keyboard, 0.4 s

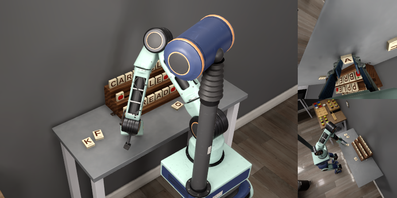R -68 1219 1297, -1 74 67, -100 1 -2, 39. Base. Camera 1245, 0 62 78, 100 0 0

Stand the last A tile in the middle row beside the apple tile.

> r3 x9
